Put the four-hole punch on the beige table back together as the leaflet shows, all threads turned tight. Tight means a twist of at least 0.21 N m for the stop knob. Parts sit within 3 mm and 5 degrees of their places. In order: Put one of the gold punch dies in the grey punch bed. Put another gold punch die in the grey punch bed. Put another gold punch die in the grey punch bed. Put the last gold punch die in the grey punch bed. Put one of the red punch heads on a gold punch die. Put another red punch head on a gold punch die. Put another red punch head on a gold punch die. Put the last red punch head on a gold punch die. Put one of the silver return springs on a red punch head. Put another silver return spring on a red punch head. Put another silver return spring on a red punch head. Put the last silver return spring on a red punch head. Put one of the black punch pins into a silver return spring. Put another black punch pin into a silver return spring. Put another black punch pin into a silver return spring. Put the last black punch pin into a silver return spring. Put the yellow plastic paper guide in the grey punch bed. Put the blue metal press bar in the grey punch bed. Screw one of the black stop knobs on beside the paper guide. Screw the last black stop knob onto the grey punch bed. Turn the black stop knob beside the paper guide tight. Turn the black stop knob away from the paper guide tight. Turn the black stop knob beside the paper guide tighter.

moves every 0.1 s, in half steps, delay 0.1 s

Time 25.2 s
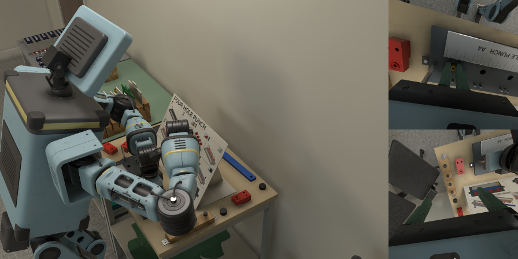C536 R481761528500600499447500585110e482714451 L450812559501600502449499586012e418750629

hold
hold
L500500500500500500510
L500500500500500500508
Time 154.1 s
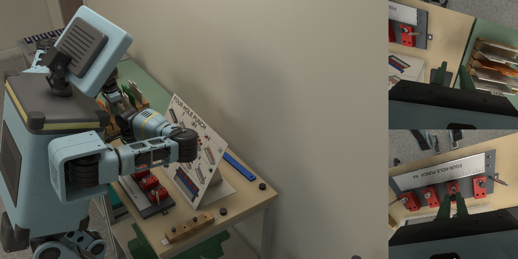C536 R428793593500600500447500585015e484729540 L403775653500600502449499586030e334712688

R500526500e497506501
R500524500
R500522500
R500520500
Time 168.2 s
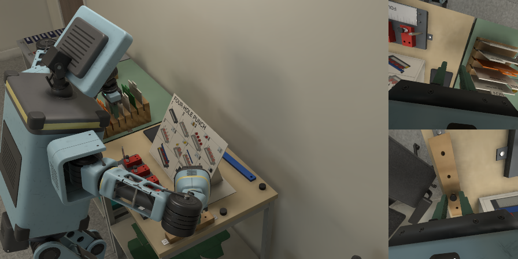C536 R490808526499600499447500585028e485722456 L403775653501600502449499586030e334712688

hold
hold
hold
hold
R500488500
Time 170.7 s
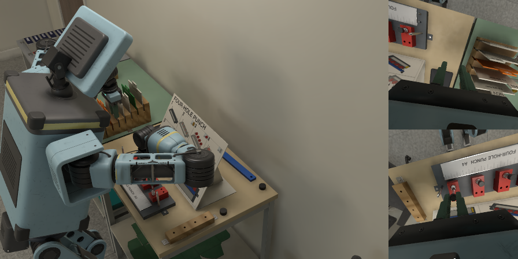C536 R450789558499600500447500585015e497719499 L403775653501600502449499586030e334712688

hold
hold
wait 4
R500506500
R500512500
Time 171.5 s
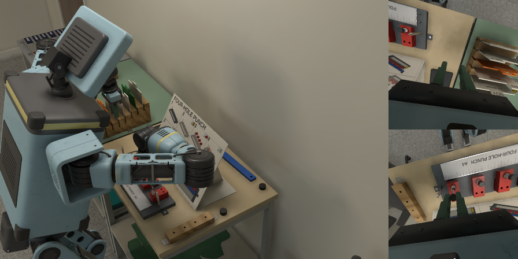C536 R450790558499600500447500585015e497719499 L403775653500600502449499586030e334712688

R500516500
R500516500
R500520500
R500524500
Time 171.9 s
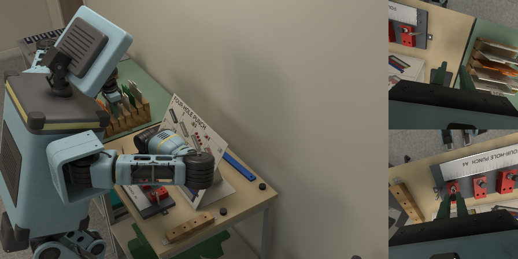C536 R450794558499600500447500585015e497721499 L403775653500600502449499586030e334712688

R500526500
R500524500
R500522500
R500518500
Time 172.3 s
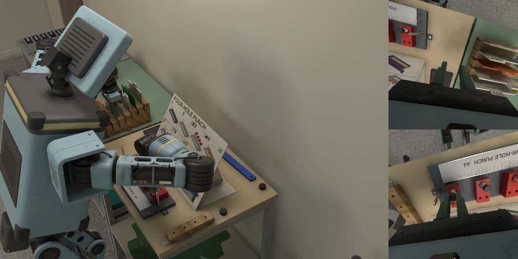C536 R450799558499600500447500585015e496725500 L403775653500600502449499586030e334712688

R500510500
R500504500
hold
hold
R500502500500500500510
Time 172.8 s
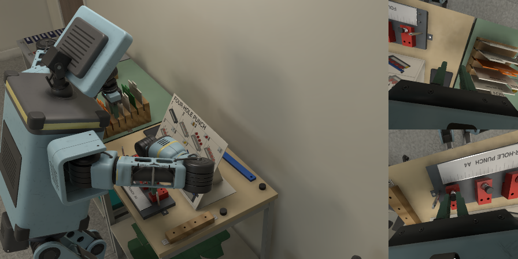C536 R450801558499600500447500585015e496726500 L403775653501600502449499586030e334712688

hold
hold
hold
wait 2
R500488500 L500490500
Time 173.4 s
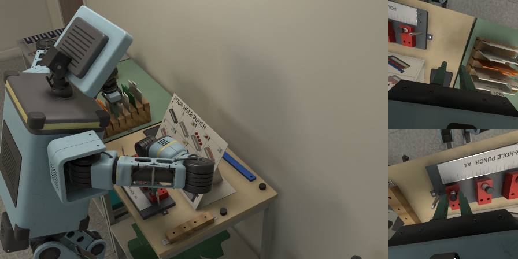C536 R450801558499600500447500585025e496726500 L403775653500600502449499586030e334712688

R501474498e501480498 L500476500
R508456491e503464488 L500454500
R519442481 L500432500
R539446461 L498416499
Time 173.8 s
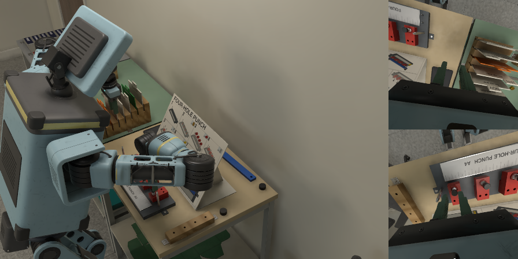C536 R451794557500600500447500585025e496722498 L403768653501600502449499586030e334710688

R557454443500500500505 L499406497e499462497
R566462433 L501412498
R569466432 L501424498500502500500
R566468433498500499500 L500450500
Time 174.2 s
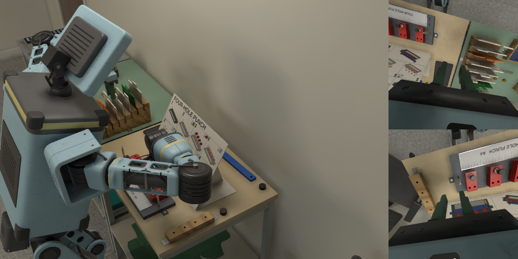C536 R463784545499600500447500585030e494714479 L403749653501600502449499586030e334703687

R566466435 L499468502
R560468441 L500486500
R553474449 L500496500
R537482464
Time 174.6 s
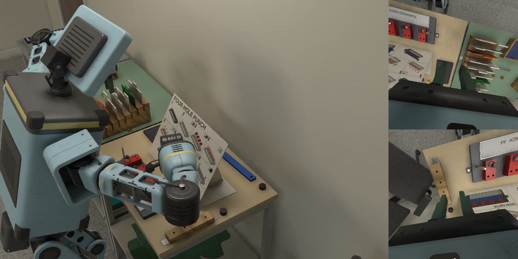C536 R475778533500600500447500585030e486711457 L403743653501600502449499586030e334701687

R523488479
R511494490
hold
hold
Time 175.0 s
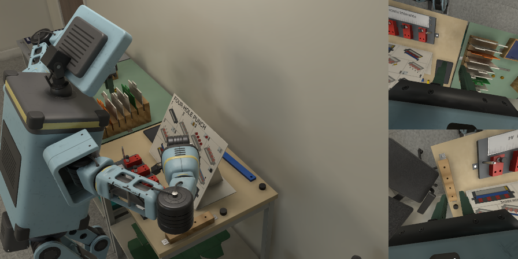C536 R481775527500600500447500585030e482711450 L403743653501600502449499586030e334701687

hold
B501501496
B503504485
B507507469
B511511454
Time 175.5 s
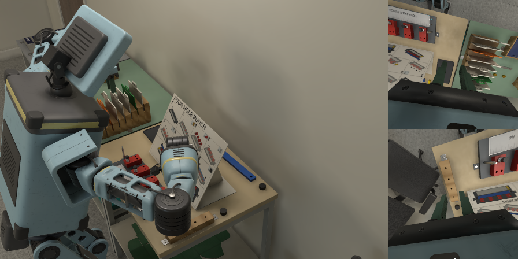C536 R480775525500600499449501586030e480711449 L406743653501600502452499588030e337701688

B514514442
B515516434
B516517430
B515517431
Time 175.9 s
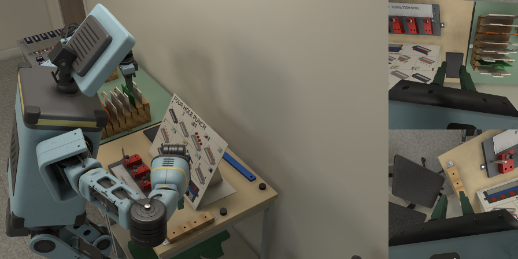C536 R477775514500600499466501594030e465711440 L427743654501600502468499595030e363701699

B514515436
B512512446
B510510460
B506506475
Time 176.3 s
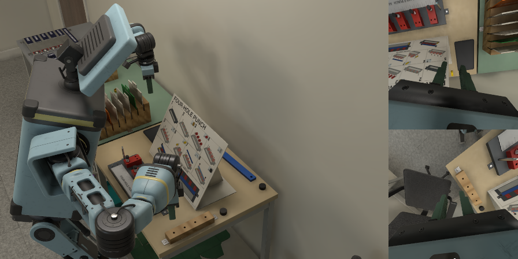C536 R471775504500600499483501599030e445711433 L448743650501600502486499599030e394701707

B502502490
hold
hold
hold
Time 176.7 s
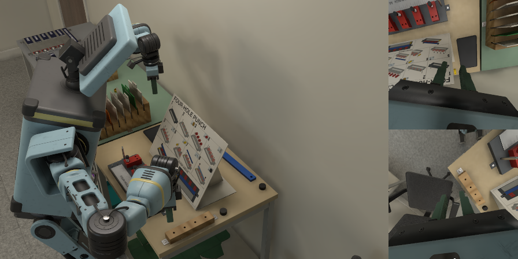C536 R470775502500600499486501599030e440711432 L451743649501600502489499599030e402701707

hold
L500506514500500500497
L498510529500498500500
L497520554500496500500
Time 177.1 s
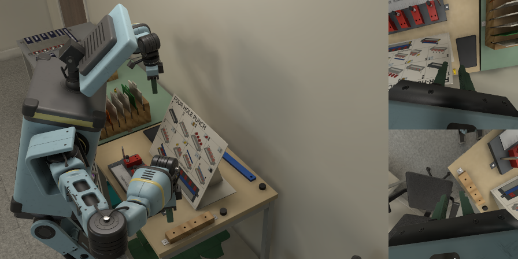C536 R470775502500600499486501599030e440711432 L451743650501600502489499599027e401702708

L498528579500494500500
L497534595500492500500
L497536602500492500500
L497538607502492501500
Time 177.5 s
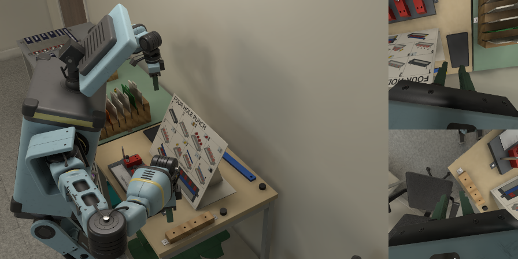C536 R470775502500600499486501599030e440711432 L451750668501600501484499599027e389708711

L497538607503492499500
L497536607501492498500
L498536605501492498500
L497538607502492501500
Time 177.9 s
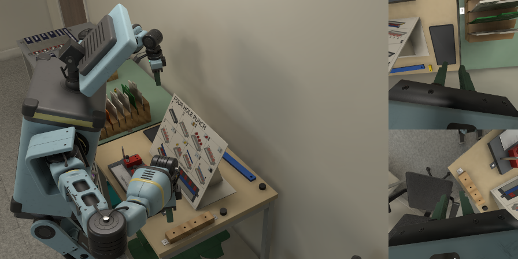C536 R470775502500600499486501599030e440711432 L450758691501600501478499598027e376712711

L498538605502492501500
L501540604501492498500
L509544595501492498500
L532554558502490501500
